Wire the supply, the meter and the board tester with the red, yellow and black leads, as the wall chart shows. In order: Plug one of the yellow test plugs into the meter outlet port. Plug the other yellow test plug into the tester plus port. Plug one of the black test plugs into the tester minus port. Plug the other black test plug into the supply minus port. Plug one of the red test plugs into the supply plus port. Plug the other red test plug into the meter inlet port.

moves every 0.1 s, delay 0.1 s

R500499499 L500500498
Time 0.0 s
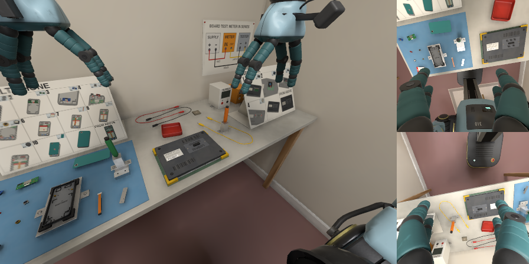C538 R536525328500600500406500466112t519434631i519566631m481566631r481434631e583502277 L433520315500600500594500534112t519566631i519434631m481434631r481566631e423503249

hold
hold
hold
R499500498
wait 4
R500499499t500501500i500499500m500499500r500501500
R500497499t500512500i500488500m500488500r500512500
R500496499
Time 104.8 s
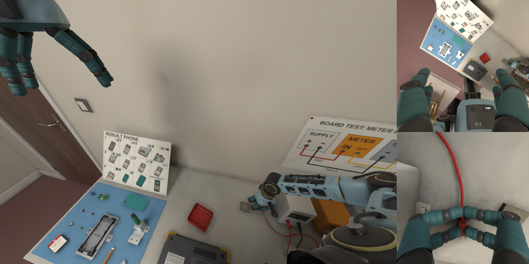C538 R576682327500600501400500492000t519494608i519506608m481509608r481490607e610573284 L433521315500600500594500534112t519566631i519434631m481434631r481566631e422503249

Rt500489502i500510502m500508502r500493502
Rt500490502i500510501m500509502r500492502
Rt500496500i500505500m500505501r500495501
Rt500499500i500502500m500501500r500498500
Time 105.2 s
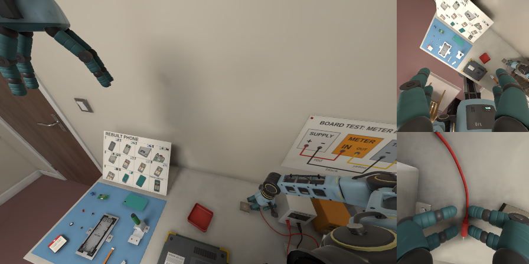C538 R576682327500600501400500492018t519483609i519517609m481517609r481483609e610573284 L433521315500600500594500534112t519566631i519434631m481434631r481566631e422503249

hold
R499500496
R499501491
R500504490
R500506492
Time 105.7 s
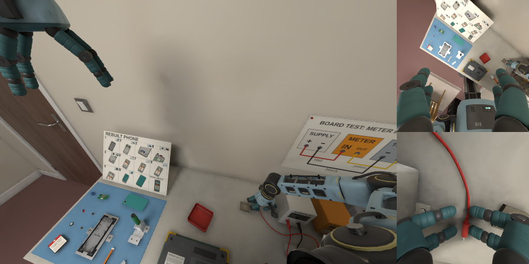C538 R576683326500600501400500492018t519483609i519517609m481517609r481483609e610573284 L433521315500600500594500534112t519566631i519434631m481434631r481566631e422503249

R500505496
hold
hold
Rr500500501
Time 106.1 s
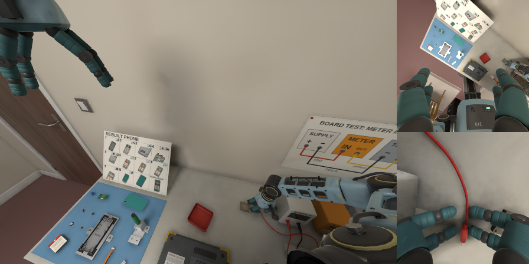C538 R576684325500600501400500492017t519484608i519516608m481516608r481483608e610573284 L433521316500600500594500534112t519566631i519434631m481434631r481566631e423503249

Ri500500501
Rm500501501
Rt500502501i500498501m500499501r500502501
Rt500504501i500496501m500496501r500504501
Rt500504501i500496501r500504501
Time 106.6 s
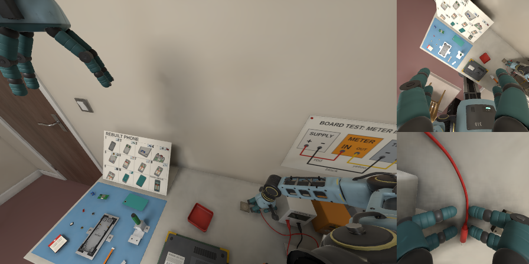C538 R576684325500600501400500492013t519486608i519515608m481515608r481485608e610573284 L433521316500600500594500534112t519566631i519434631m481434631r481566631e423503250

Rt500504501i500496501m500496501r500504501
Rt500504501i500496501m500496501r500504501
Rt500504501i500496501m500501501r500499501
Rt500505500i500495500
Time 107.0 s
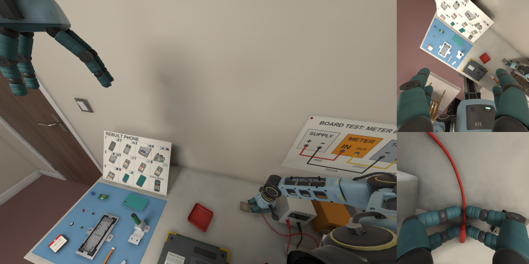C537 R576683325500600501400500492003t519491609i519510609m481512609r481488609e610573284 L433521316500600500594500534112t519566631i519434631m481434631r481566631e423503250

R500504499499500500500t500505500i500495500r500499500
Rt500505500i500495500
Rt500501500i500499500m500500501
Rt500503497i500494496m500494497r500506497
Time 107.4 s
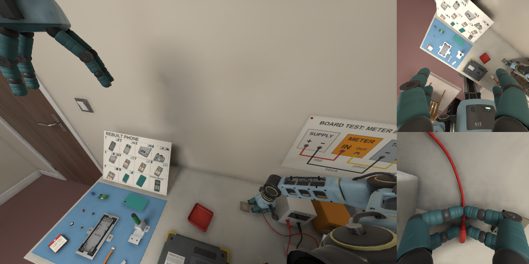C537 R576684325500600500400500492000t519494609i519508609m481513609r481487608e610573284 L433521316500600500594500534112t519566631i519434631m481434631r481566631e423503250

Rt500506495i500489492m500489493r500511493
R500503499t500508493i500486489m500486490r500514490
R500500499i500487490
R499497499m500488492r500512492
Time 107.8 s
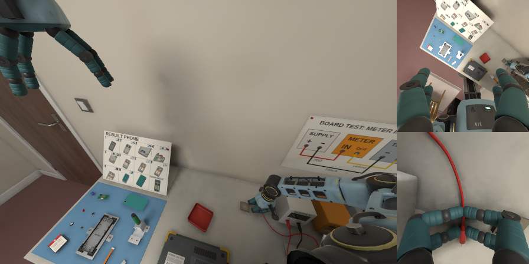C538 R576684325500600500400500492000t519495607i519506607m481510607r481489607e610573284 L433521316500600500594500534112t519566631i519434631m481434631r481566631e423503250

R499492499i500489491
R499487499
R499483499
R499482498m500488491r500512491
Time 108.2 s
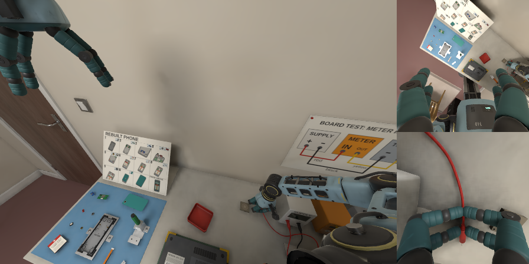C538 R576681324500600500400500492000t519495607i519506607m481510608r481489608e611571283 L433521315500600500594500534112t519566631i519434631m481434631r481566631e422503249

R499486498
hold
hold
hold
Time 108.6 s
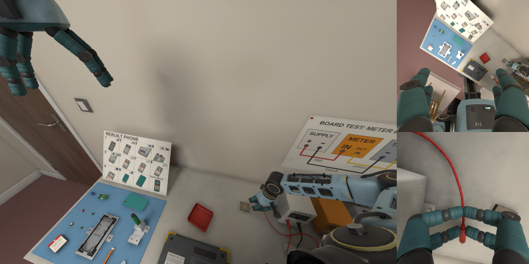C538 R576678324500600500400500492000t519495607i519506607m481510608r481489608e611569282 L433521315500600500594500534112t519566631i519434631m481434631r481566631e422503249

R500499499
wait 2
R498493498
R496486496500501499500
R489477489500504498500
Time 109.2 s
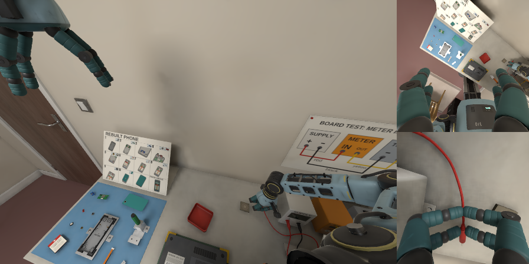C538 R576677324500600500400500492000t519495607i519506607m481510608r481489608e612568282 L433521315500600500594500534112t519566631i519434631m481434631r481566631e422503249

R481472479499507496500
R478470467498510494500
R479472456496512493500
R488476450493514493500
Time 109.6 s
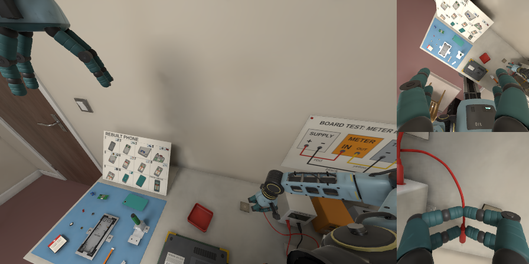C538 R570667316505600498400505501000t519495607i519506607m481510608r481489608e613564280 L433521315500600500594500534112t519566631i519434631m481434631r481566631e422503249

R498481448490515493500
R513486451486514494500
R526489455482513496500
R538491461479511498500
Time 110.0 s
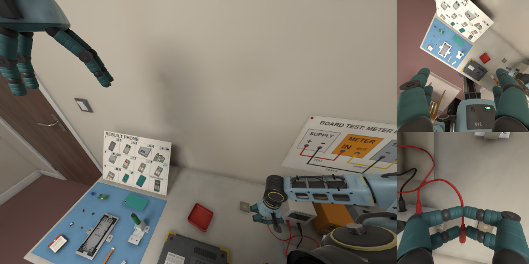C538 R571662302511599487402512514000t519495607i519506607m481510608r481489608e615558277 L433521316500600500594500534112t519566631i519434631m481434631r481566631e423503249

R547492466478510500500
R552492470478508503500
R555492473480507505500
R556492476484505506500
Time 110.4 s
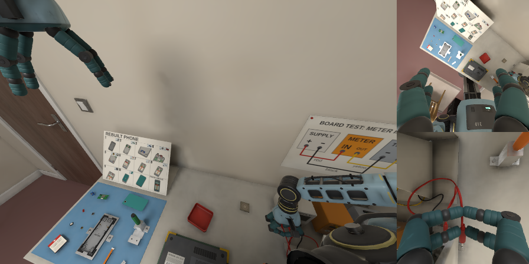C538 R586660291508593464404516521000t519495607i519506607m481510608r481489608e616551273 L433521316500600500594500534112t519566631i519434631m481434631r481566631e422503249

R556491480488503506500
R556494485494501505500
R556497491501499504500e501489489
R551504494507498502500
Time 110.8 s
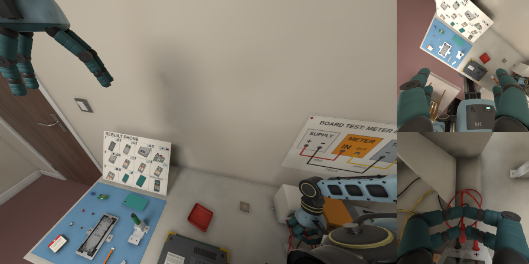C538 R603658285500588452403512522000t519495607i519506607m481510608r481489608e616545270 L433521316500600500594500534112t519566631i519434631m481434631r481566631e422503249

R545510494512497500500
R537517493516497498500
R533522491518497497500
R529525490520497496500
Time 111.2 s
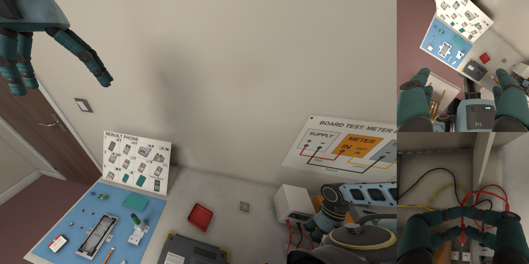C538 R618662284501593464403509521000t519495607i519506607m481510608r481489608e616543267 L433521316500600500594500534112t519566631i519434631m481434631r481566631e422503249

R527525491520497496500
R525524493520497496500
R524521495519498496500
R521517497516498497500
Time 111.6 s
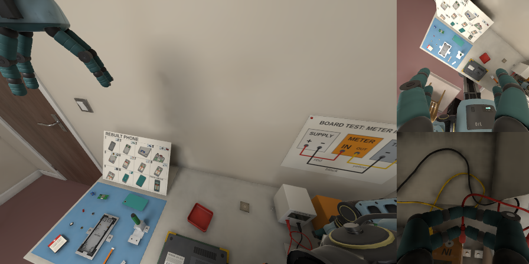C538 R627670282505599484402508520000t519495607i519506607m481510608r481489608e617544267 L433521316500600500594500534112t519566631i519434631m481434631r481566631e422503249

R516512499513499497500
R510507499
R505504499505500499500
R502501499
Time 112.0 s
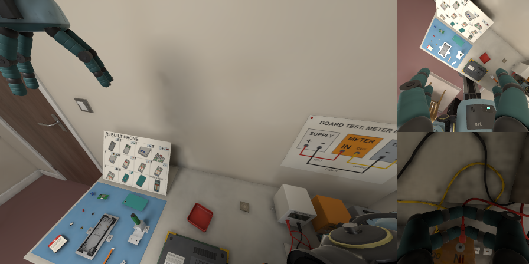C538 R632674282508600497402508520000t519495607i519506607m481510608r481489608e617545268 L433521316500600500594500534112t519566631i519434631m481434631r481566631e422503249

hold
hold
hold
R500498499
R500497499
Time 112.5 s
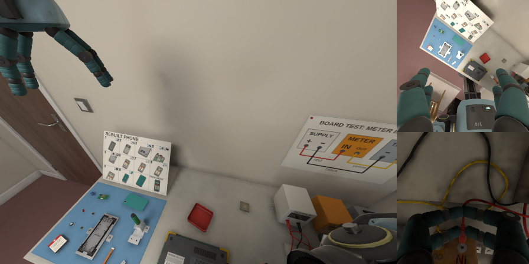C538 R632674282508600499402508520000t519495607i519506607m481510608r481489608e617545267 L433521316500600500594500534112t519566631i519434631m481434631r481566631e422503249

R500498501
R500500503
R500502505
R500503506
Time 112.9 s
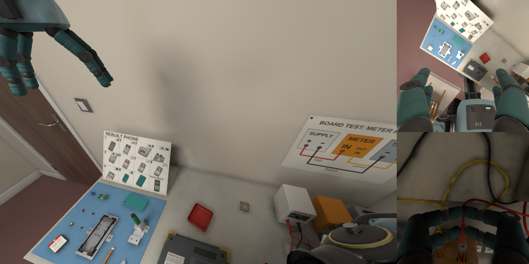C538 R632674283508600499402508520000t519495607i519506607m481510608r481489608e617546267 L433521316500600500594500534112t519566631i519434631m481434631r481566631e422503250

R501503506
R501502506
R501500505
R501500506
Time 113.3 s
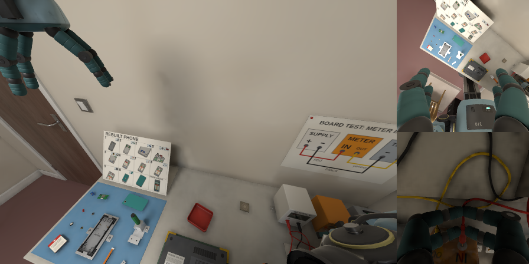C538 R633675285508600498402508520000t519495607i519506607m481510608r481489608e617547268 L433521316500600500594500534112t519566631i519434631m481434631r481566631e422503250

R501499507
R502500509
R502499510
R502499511
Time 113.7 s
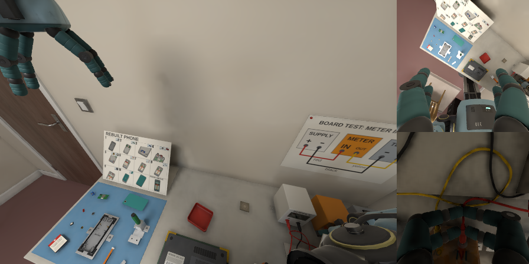C537 R634675287508600498402508520000t519495607i519506607m481510608r481489608e617548269 L433521316500600500594500534112t519566631i519434631m481434631r481566631e423503250

R502499512
R502500511
R502501508
R501501507
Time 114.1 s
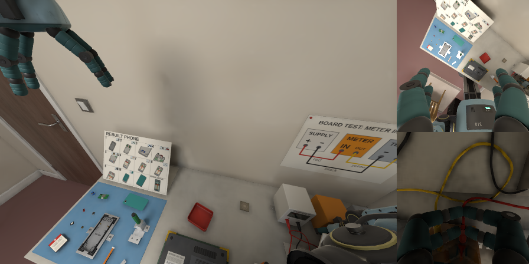C537 R634675289508600499402508520000t519495607i519506607m481510608r481490608e618548269 L433521316500600500594500534112t519566631i519434631m481434631r481566631e423503251

R500501503
R499500499
R499500497
R498500496
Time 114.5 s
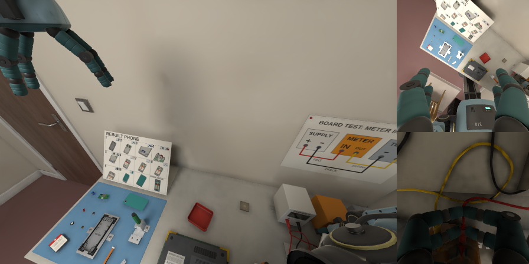C537 R634675288508600499402508520000t519495607i519506607m481510608r481490608e617548269 L433521316500600500594500534112t519566631i519434631m481434631r481566631e423503250

R498500496
hold
hold
hold
R499500499t500506495i500491492m500490492r500510492
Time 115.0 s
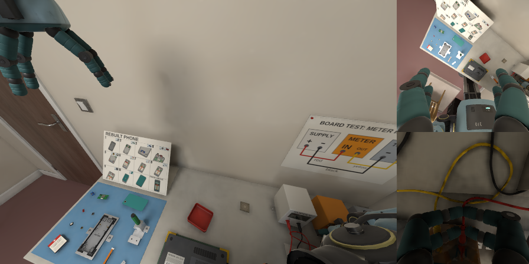C538 R633675287508600499402508520000t519495607i519506607m481510608r481490608e617547268 L433521316500600500594500534112t519566631i519434631m481434631r481566631e422503249

R500500501t500498499i500499497m500497497r500503497
Rt500489501i500509501m500506500r500495500
R500498500t500487502i500513502m500509502r500492502
R500491500t500488502i500513502m500509502r500491502
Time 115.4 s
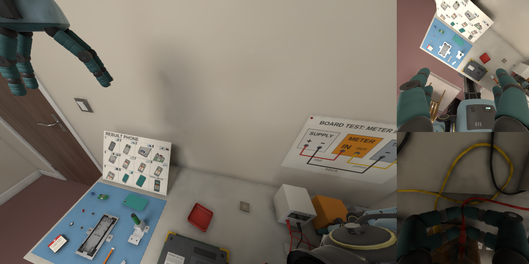C538 R634675288508600499402508520010t519486608i519512608m481515608r481486608e617548268 L433521316500600500594500534112t519566631i519434631m481434631r481566631e422503250

R499482499t500495501i500508501m500505501r500494501
R499472499499501500500i500503500r500498500
R498463499499501501500
R498457502499501502500
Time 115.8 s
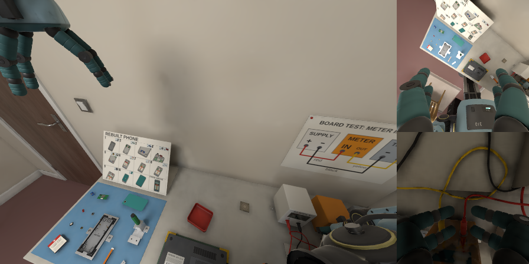C538 R633668288508600498402508520023t519481609i519520609m481519609r481481609e617541265 L433521316500600500594500534112t519566631i519434631m481434631r481566631e422503249

R498453506498501503500
R497453516497500503500
R495454524496500504500
R489457532496498504500
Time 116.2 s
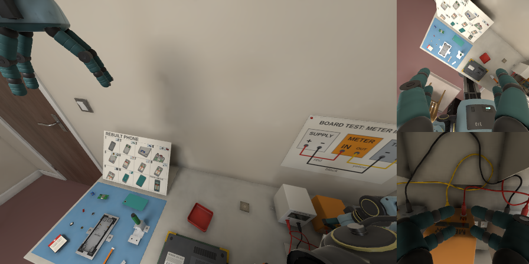C537 R633654292505600495402506521023t519481609i519520609m481520609r481481609e615533258 L433521316500600500594500534112t519566631i519434631m481434631r481566631e422503250

R482462536497497504500
R470468536499496503500
R458474533500495502500
R447480527502493502500
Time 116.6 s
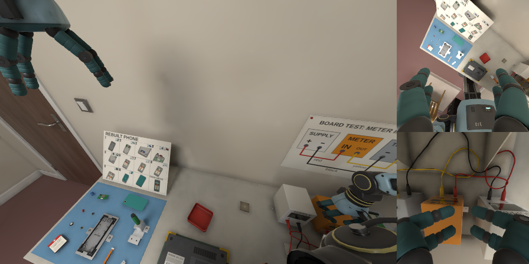C538 R625643303503600493402504517023t519481609i519520609m481520609r481481609e614530257 L433521316500600500594500534112t519566631i519434631m481434631r481566631e422503249

R439485521503492501500
R433490516503491501500
R430493512503491501500
R429496508503491502500
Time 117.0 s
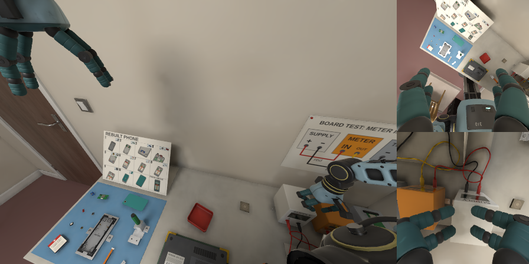C538 R605639309503600496400503508023t519481609i519520609m481520609r481481609e613528260 L433521316500600500594500534112t519566631i519434631m481434631r481566631e422503249

R429498506503491502500
R428499505503491502500
R429500504502491502500
R435500503502492502500
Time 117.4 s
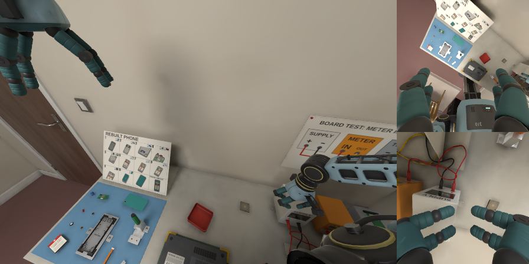C538 R583639312502600499400502498023t519481609i519520609m481520609r481481609e614532265 L433521316500600500594500534112t519566631i519434631m481434631r481566631e422503249

R443500502502493501500
R455500501501495501500
R467500500501496501500
R480500499
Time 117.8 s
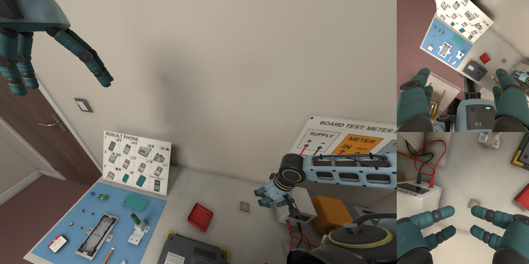C538 R567639312501600500400501492023t519481609i519520609m481520609r481481609e615541271 L433521316500600500594500534112t519566631i519434631m481434631r481566631e423503249

hold
hold
hold
hold
